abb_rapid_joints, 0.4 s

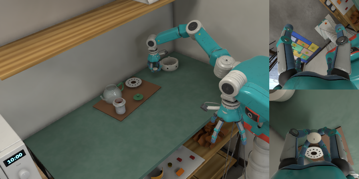R joints 83 126 -120 70 -60 69 102, 131 -795 83, -1 0 -100, 88 48 -1, 31, tips 0 -22 122, 23 0 123, 0 22 122, -22 0 122. L joints 113 39 -63 84 -65 109 -14, 413 71 344, 0 0 -100, 0 -100 0, 126, tips 0 73 123, 73 0 123, 0 -73 123, -73 0 123. Torso joints 427. Base. Camera 1030 553 1109, -38 -71 -59, -83 54 -12
T_ROB_R: MoveAbsJ [83.4,125.5,-119.6,70.3,-59.9,69.0,101.8], vmax, fine, tool0;
T_ROB_R: g_MoveTo 31.4;
T_ROB_R: Set_thumb [0.0,-22.4,122.2];
T_ROB_R: Set_index [22.6,0.0,122.7];
T_ROB_R: Set_middle [0.0,22.4,122.5];
T_ROB_R: Set_ring [-22.2,0.0,122.5];
T_ROB_L: MoveAbsJ [113.0,39.2,-63.0,83.5,-65.0,108.9,-14.3], vmax, fine, tool0;
T_ROB_L: g_MoveTo 126.1;
T_ROB_L: Set_thumb [0.0,72.7,123.1];
T_ROB_L: Set_index [72.8,0.0,123.1];
T_ROB_L: Set_middle [0.0,-72.8,123.1];
T_ROB_L: Set_ring [-72.8,0.0,123.1];
Set_torso [426.6];
Set_base [0.0,0.0,0.0];

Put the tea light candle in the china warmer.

T_ROB_R: MoveAbsJ [85.0,131.5,-125.0,62.2,-56.7,71.4,97.1], vmax, fine, tool0;
T_ROB_R: g_MoveTo 16.7;
T_ROB_R: Set_thumb [0.0,-4.7,113.1];
T_ROB_R: Set_index [-4.5,0.0,107.5];
T_ROB_R: Set_middle [0.0,-3.5,107.7];
T_ROB_R: Set_ring [3.7,0.0,107.6];
T_ROB_L: MoveAbsJ [113.0,39.2,-63.0,83.6,-65.0,108.8,-14.3], vmax, fine, tool0;
Set_base [-0.2,0.0,0.0];
